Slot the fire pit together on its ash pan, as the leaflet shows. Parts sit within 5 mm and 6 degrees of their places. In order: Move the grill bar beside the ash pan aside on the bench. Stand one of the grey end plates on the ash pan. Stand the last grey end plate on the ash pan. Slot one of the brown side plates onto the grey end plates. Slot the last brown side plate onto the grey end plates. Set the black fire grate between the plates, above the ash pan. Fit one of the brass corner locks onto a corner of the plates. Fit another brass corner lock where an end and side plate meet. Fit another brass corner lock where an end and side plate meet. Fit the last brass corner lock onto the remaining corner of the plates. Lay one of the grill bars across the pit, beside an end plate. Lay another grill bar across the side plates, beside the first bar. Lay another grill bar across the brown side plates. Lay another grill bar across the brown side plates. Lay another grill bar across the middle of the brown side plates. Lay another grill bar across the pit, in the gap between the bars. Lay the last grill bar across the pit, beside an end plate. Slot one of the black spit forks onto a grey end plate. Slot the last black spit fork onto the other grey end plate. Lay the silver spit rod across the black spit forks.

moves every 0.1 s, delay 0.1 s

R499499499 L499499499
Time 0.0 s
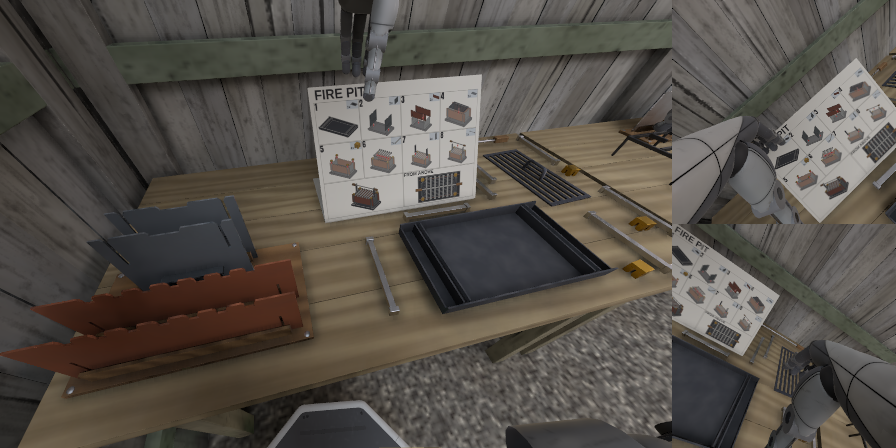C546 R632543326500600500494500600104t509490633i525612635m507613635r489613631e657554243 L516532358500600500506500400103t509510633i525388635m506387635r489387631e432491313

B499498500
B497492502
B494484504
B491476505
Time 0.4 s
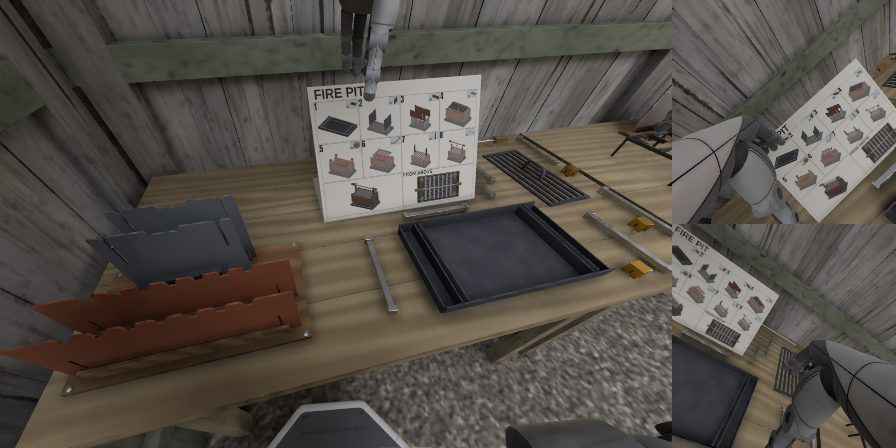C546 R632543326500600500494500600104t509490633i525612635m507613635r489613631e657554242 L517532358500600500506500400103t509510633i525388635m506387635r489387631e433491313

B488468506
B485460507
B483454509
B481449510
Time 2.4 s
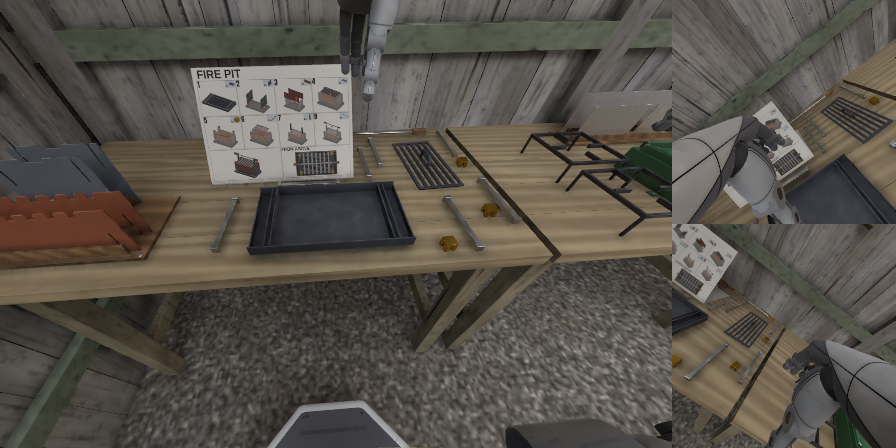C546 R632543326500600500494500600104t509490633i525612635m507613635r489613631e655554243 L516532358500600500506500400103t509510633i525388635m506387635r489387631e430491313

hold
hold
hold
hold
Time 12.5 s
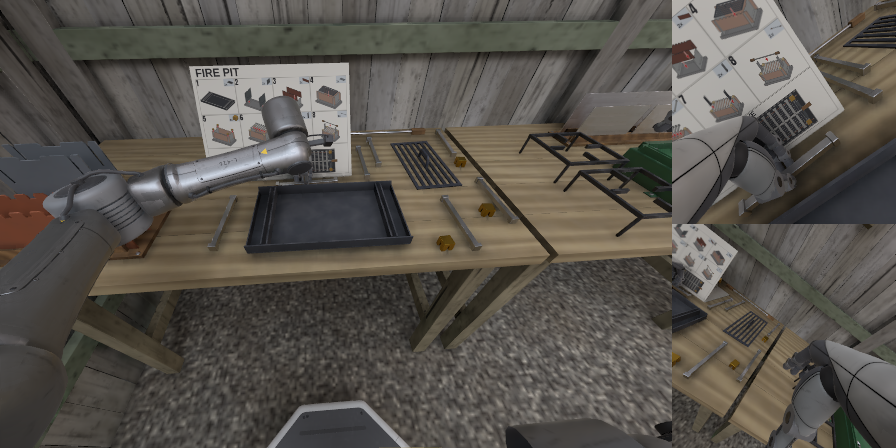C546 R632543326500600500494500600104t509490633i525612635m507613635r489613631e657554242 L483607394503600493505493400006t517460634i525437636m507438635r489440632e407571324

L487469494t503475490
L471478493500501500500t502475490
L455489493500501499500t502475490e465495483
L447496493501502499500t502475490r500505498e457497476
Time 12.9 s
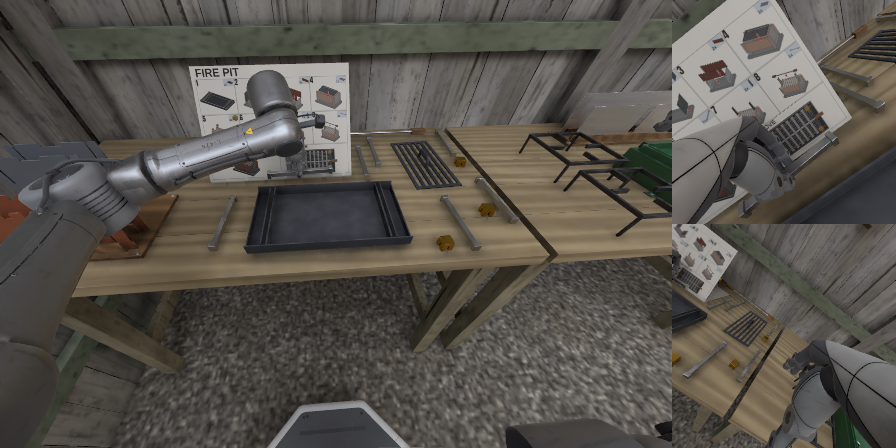C546 R632543326500600500494500600104t509490633i525612635m507613635r489613631e657554242 L476596392503600493505493400006t517460634i524437635m507438635r489440632e402566323

L445498492t502475490
L445498492500501499500t502475490
L446498492500501499500t502475490
L446498492500502499500t502475490
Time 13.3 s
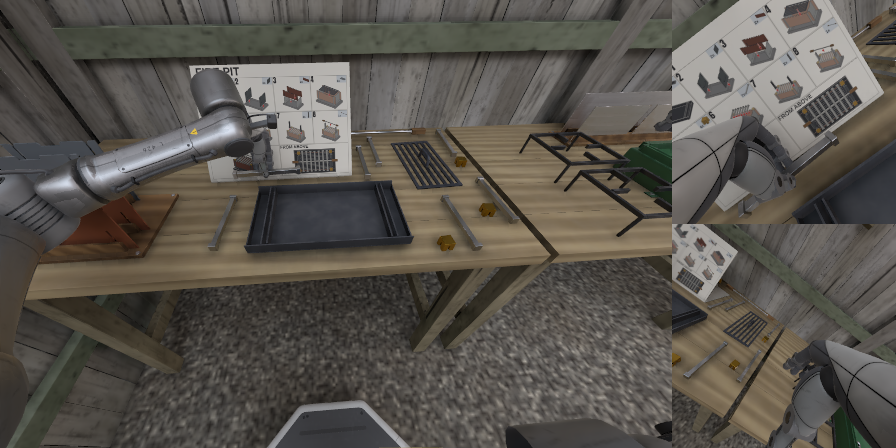C546 R632543326500600500494500600104t509490633i525612635m507613635r489613631e658554242 L454595389504600494502494400006t517460634i524437635m507438635r488440632e384565311

L446499492t502475490r501506498
L449502492501501499500t502475490e472495470
L457507493t502475490e477497473
L473514495t502475490
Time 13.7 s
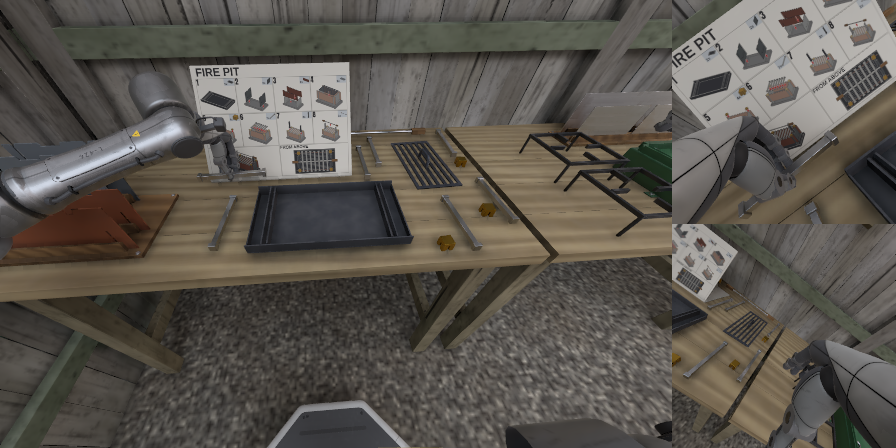C546 R632543326500600500494500600104t509490633i525612635m507613635r489613631e658554242 L432596387506600495500495400006t517460634i524437635m507438635r489441632e370563298

L488517498t502475490
L496511499t502475490
L499503499t502475490
Lt502475490
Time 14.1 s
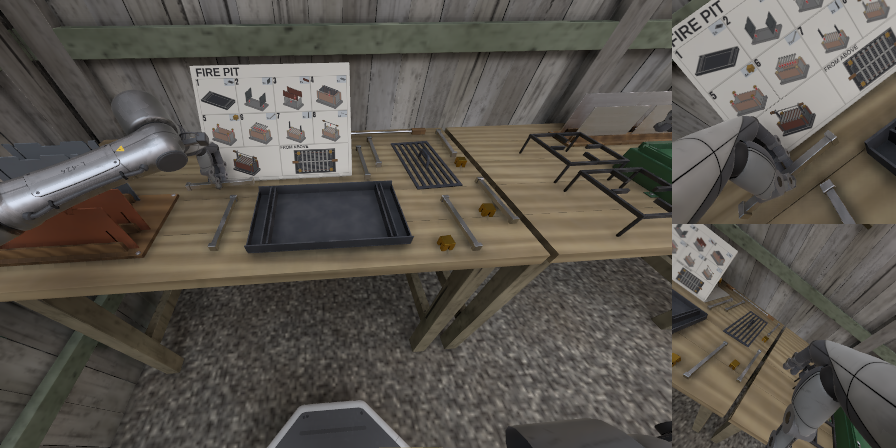C546 R632543326500600500494500600104t509490633i525612635m507613635r489613631e658554242 L424602386506600495500495400006t517460634i524437635m507438635r489441632e366565293

Lt502475490r500506497
L500500499500501500500t502475490
L500504500t502475490
L499509500499500499500t502475490r500505498
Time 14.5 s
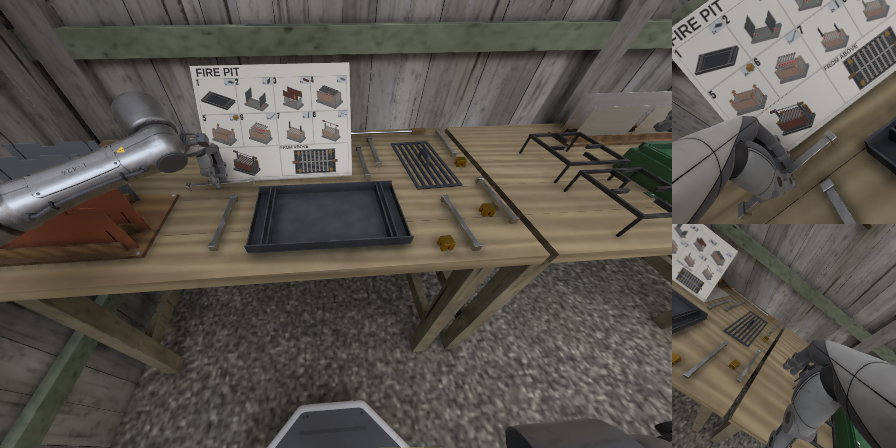C546 R632543326500600500494500600104t509490633i525612635m507613635r489613631e658554243 L424602386506600495499495400006t517461634i524437635m507438635r489441632e366565293

L499512499t501475490
L499511499499500500500t501475490
L500506499t501475490
L500501499t501475490
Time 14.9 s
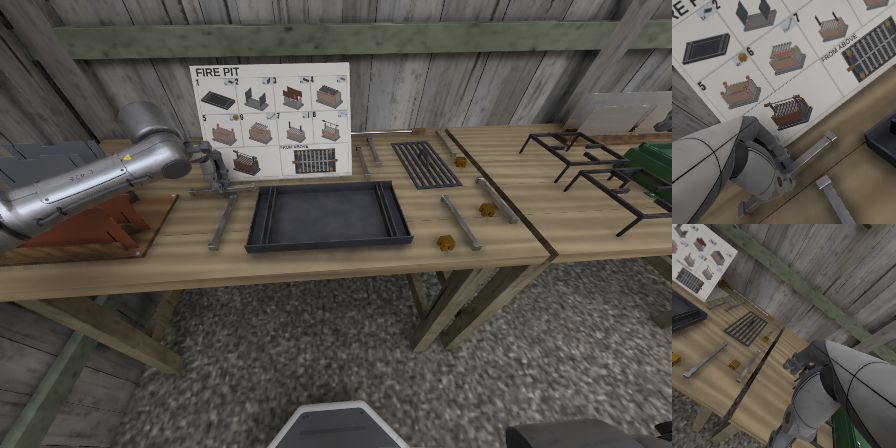C546 R632543326500600500494500600104t509490633i525612635m507613635r489613631e658554242 L424607386506600493499493400006t517461634i524437635m507438635r489441632e367568293

Lt501475490
Lt501475490
L499500499t501481493i499511496m499505498r500504498
Lt500494498i500504499m500502499r500501499
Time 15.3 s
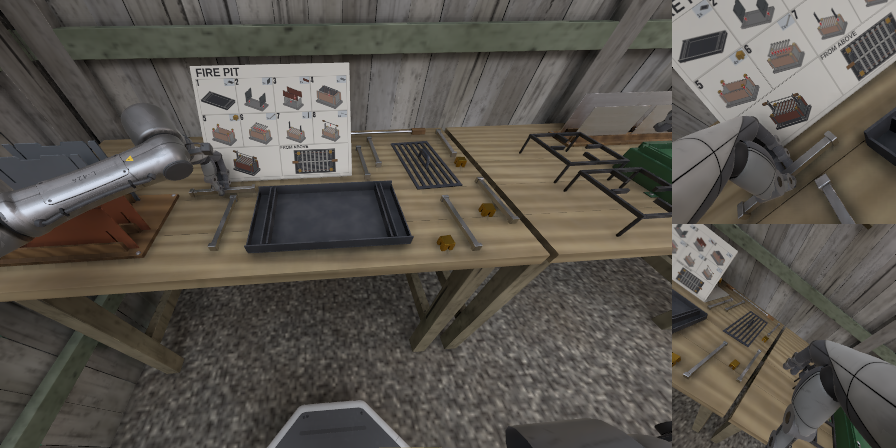C546 R632543326500600500494500600104t509490633i525612635m507613635r489613631e658554243 L424607386506600493499493400006t517461634i524437635m507438635r489441632e367568293

Lt500501500i500499500m500499500r500499500
hold
Li500499500m500499500r500499500
Lt500500499i500499500m500499500r500499500
Lt500502500i500496500m500496500r500497500
Lt499507499i500492500m500492500r500492500
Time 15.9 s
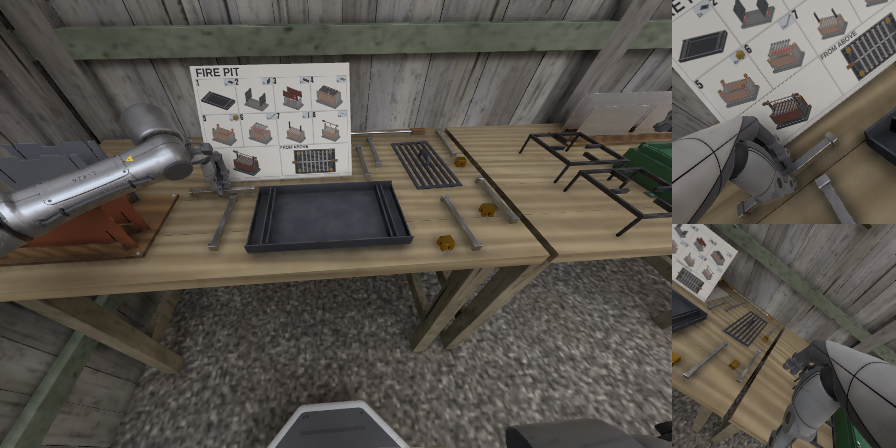C546 R632543326500600500494500600104t509490633i525612635m507613635r489613631e658554243 L424608386506600493499493400010t516463634i524436635m507437635r489439631e367568293

Lt498510500i500487500m500490501r500491500
Lt499507500i500488500m500489501r500491500
Li500490500m500491501r500493500
Lm500493501
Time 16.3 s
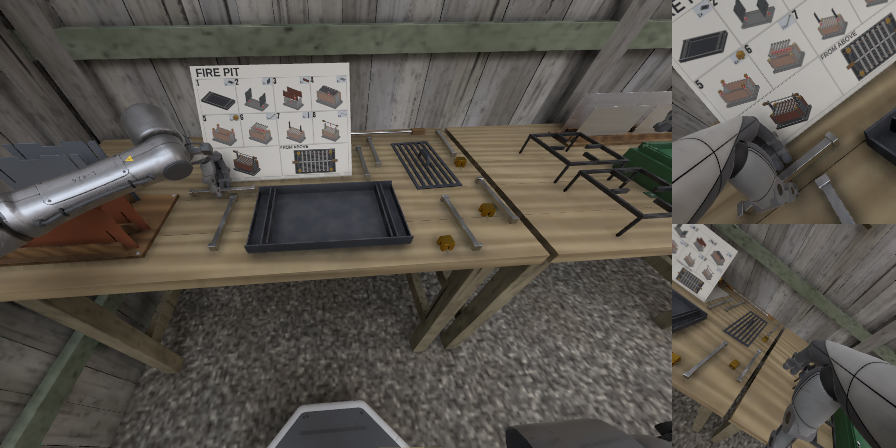C546 R632543326500600500494500600104t509490633i525612635m507613635r489613631e658554243 L424607386506600493499493400029t515472634i524424635m507428635r489430631e367568293

Li500498500m500495501
Li501501500
L500498499i501504500
L500488499i500505500
L499476499i500505500
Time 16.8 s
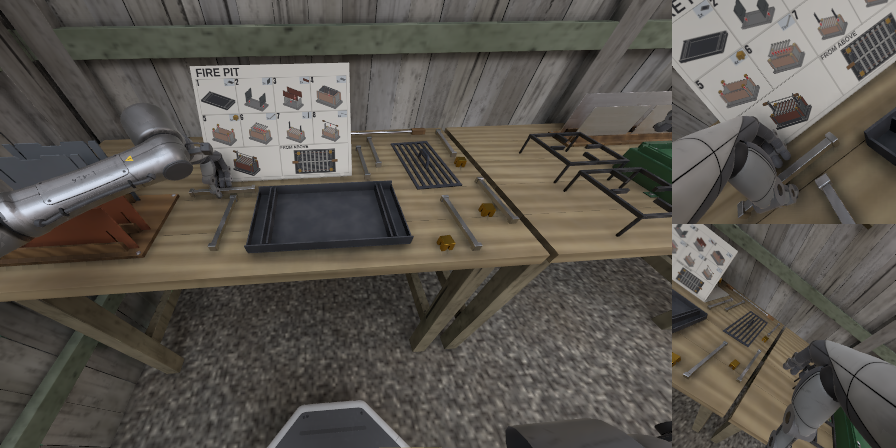C546 R632543326500600500494500600104t509490633i525612635m507613635r489613631e658554243 L424607386506600493499493400034t515473634i525421635m507423635r489426631e367568293

L498463499m500504500
L497454498m500505500
L491449496
L482450492501499500500
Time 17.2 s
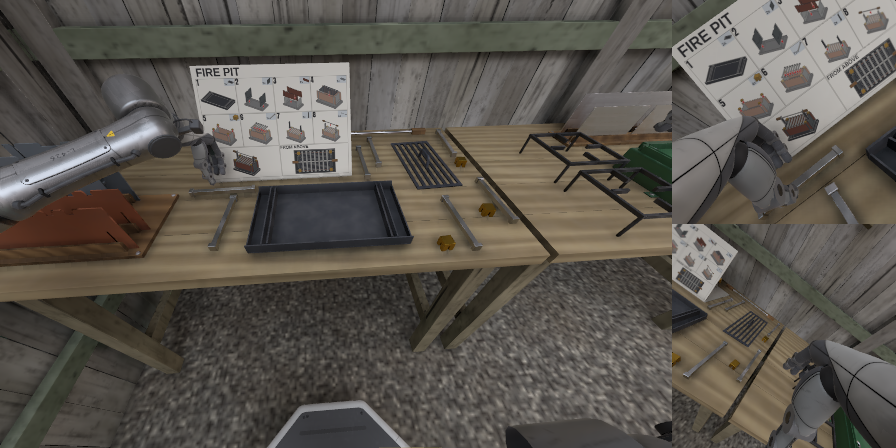C546 R632543326500600500494500600104t509490633i525612635m507613635r489613631e658554243 L424593386506600494499494400031t515473634i525426635m507425636r489426631e367561294

L471456488502499500500
L462464485502499501500e485477477
L455472483503499501500e482479469
L452477482503499501500
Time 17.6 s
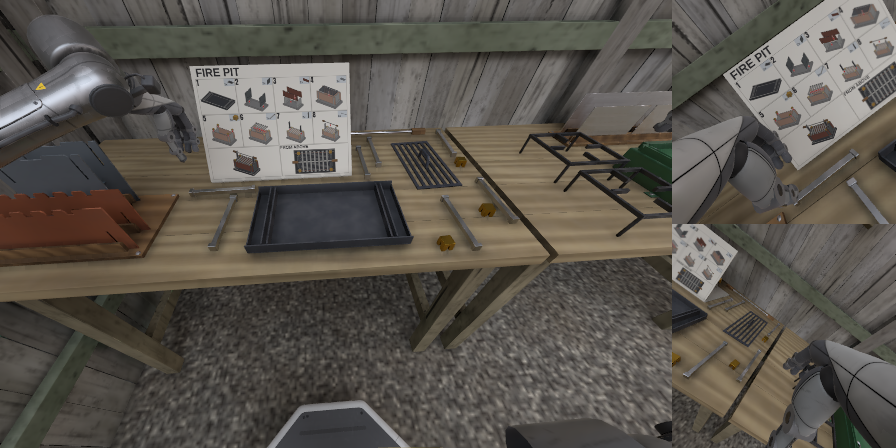C546 R632543326500600500494500600104t509490633i525612635m507613635r489613631e658554242 L413575382505600496500496400030t515473634i525426635m507426636r489425631e362551288

L451481481503499501500
L451481482503499501500
L452481481503498502500
L452480481503498502500
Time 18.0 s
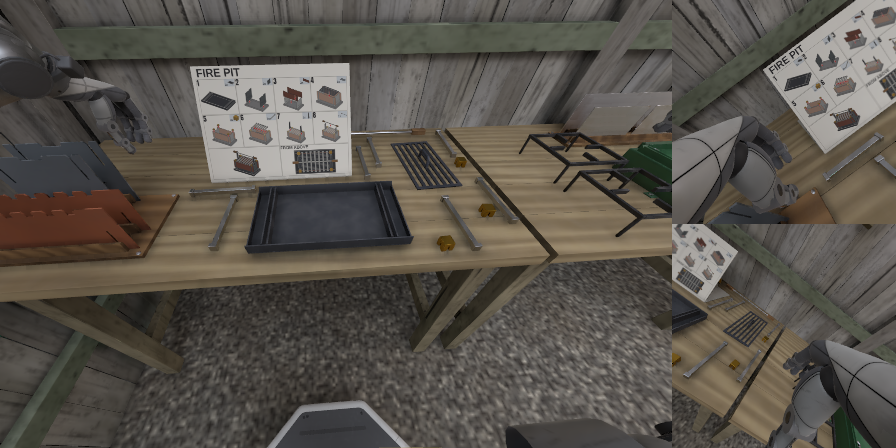C546 R632543326500600500494500600104t509490633i525612635m507613635r489613631e658554243 L392566375504600501502501400030t515473634i525426635m507426636r489425631e354544272

L452481481503499501500
L451481481503499501500
L451481482503498502500
L453483482503498502500
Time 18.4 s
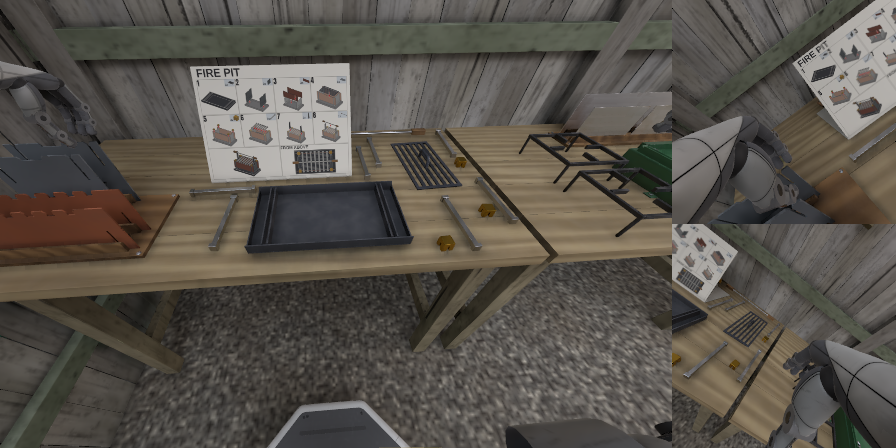C546 R632543326500600500494500600104t509490633i525612635m507613635r489613631e658554243 L371558368502600506504506400030t515473634i525426635m507426636r489425631e351537257

L456491483503499502500
L462502485502499501500
L476513490501499501500
L490518495
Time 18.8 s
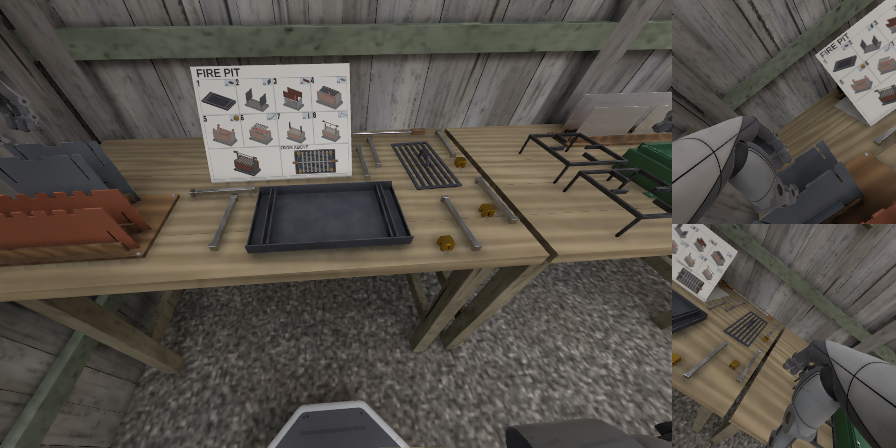C546 R632543326500600500494500600104t509490633i525612635m507613635r489613631e658554243 L352555361500600510505510401030t515473634i525426635m507426636r489425631e350531246

L498512498
L501504499
hold
hold
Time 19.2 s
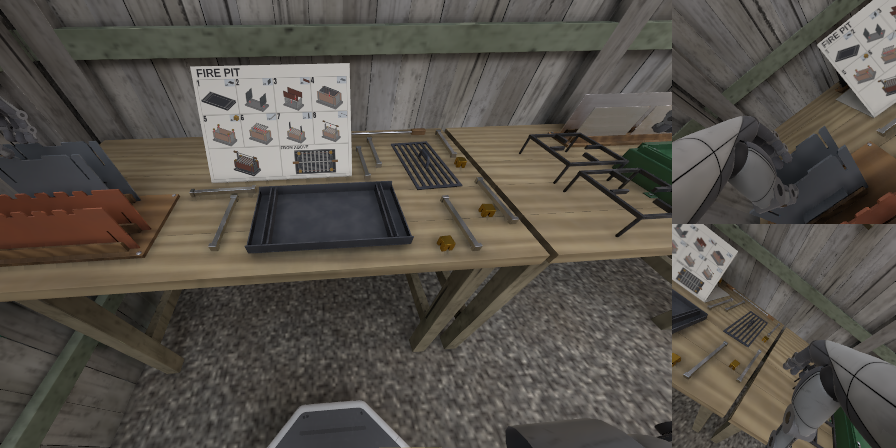C546 R632543326500600500494500600104t509490633i525612635m507613635r489613631e658554243 L350560360499600510506510401030t515473634i525426635m507426636r489425631e350530243

hold
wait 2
L501499499501500500500
hold
hold
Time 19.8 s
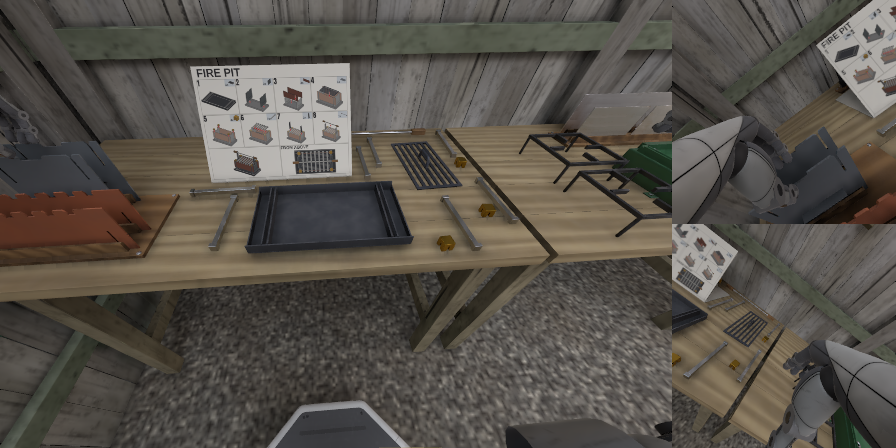C546 R632543326500600500494500600104t509490633i525612635m507613635r489613631e658554243 L350560360499599511506511401030t515473634i525426635m507426636r489425631e350530243

hold
L499511499500499500500t501497500i500503500m500504500r500504500
L498523499t501495500i500504500m500505500r500505500
L498530499i500504500m500506500r500505500
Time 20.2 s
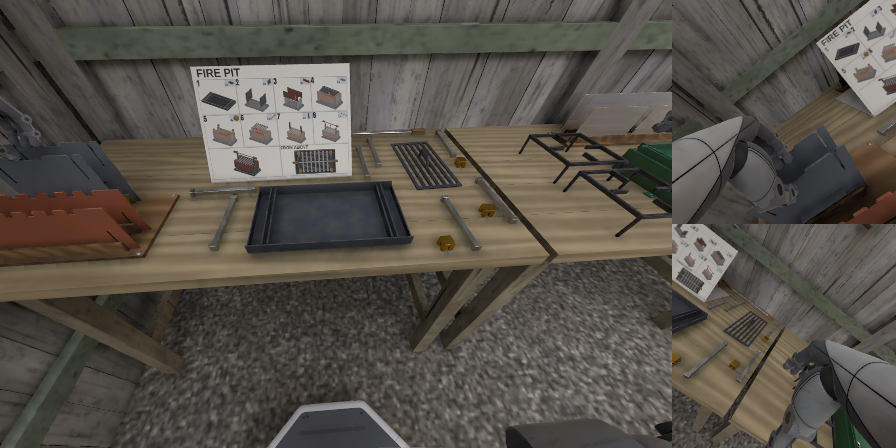C546 R632543326500600500494500600104t509490633i525612635m507613635r489613631e658554243 L350563360499599510507510401027t515471634i525428635m507428636r489428631e350530243

L500531499t501496500i500504500m500506500r500505500
L500528499t501496500i500504500m500506500r500505500
L500522499i500504500m500506500r500505500
L501512499t501496500i500504500m500506499r500505500
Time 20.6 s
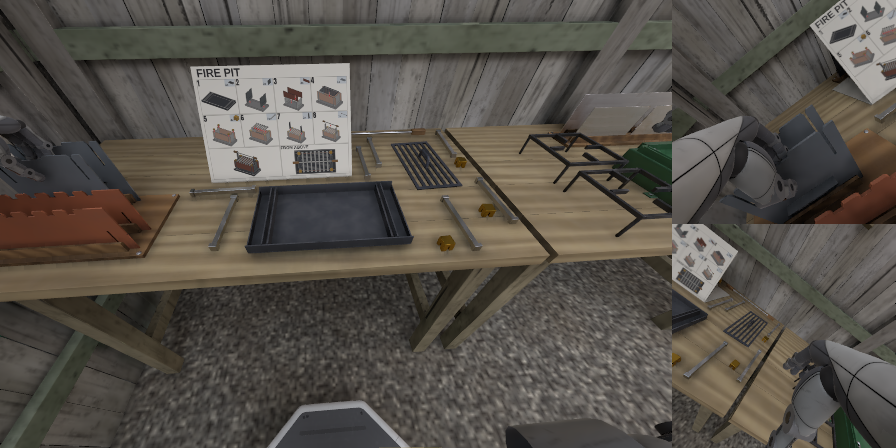C546 R632543326500600500494500600104t509490633i525612635m507613635r489613631e658554243 L350576360499599510507510401015t516466634i525433635m507436636r489434631e350531241

Lt501496500i500504500m500506499r500505500
Lt501496500i500504500m500505500r500506500
Lt501496500i500505500m500504500r500506500
Lt501496500i500505500m500503500r500505500
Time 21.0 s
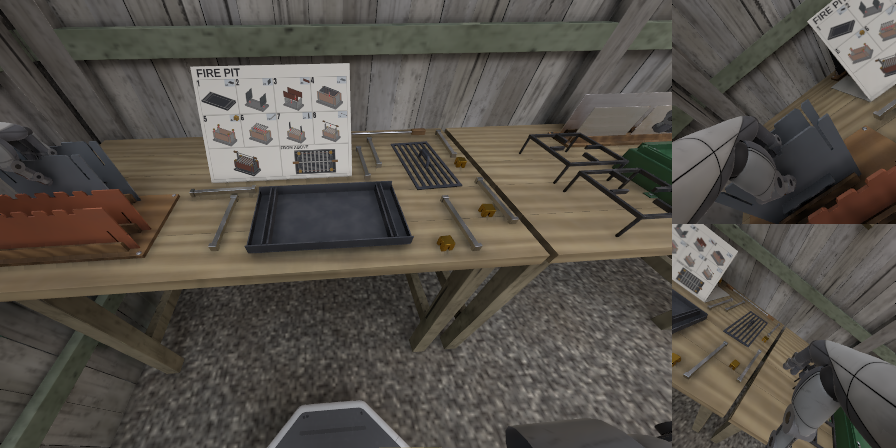C546 R632543326500600500494500600104t509490633i525612635m507613635r489613631e658554243 L350578360499599511507511401004t517461634i525438635m507443635r489441632e350532241

Lt500500501i500505500m500501500
Lt500499500
Lt501488496i499505498m500504498r500503499
Lt503476490i497510495m499507496r500504498
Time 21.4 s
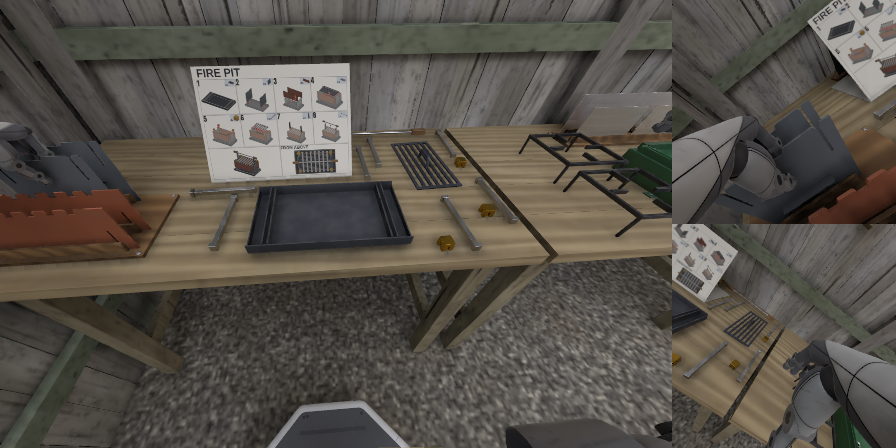C546 R632543326500600500494500600104t509490633i525612635m507613635r489613631e658554243 L350578360499599511507511401000t517460635i525444635m507444636r489444632e350532241

Lt504469486i497514493m499509495r500506497
Lt503471486m499509495
Lt503471486m499510495
Lt503471487
Lt503471487m500510495
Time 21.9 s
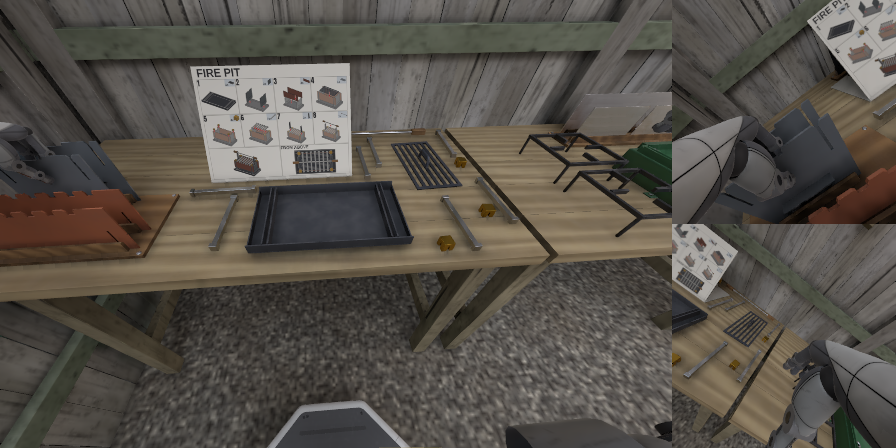C546 R632543326500600500494500600104t509490633i525612635m507613635r489613631e658554243 L350578360499599510506510401000t517458634i526445634m506444635r489444632e350532241

L500498499t503471487
Lt503471487
Lt503471487
Lt503471487
Lt503471487
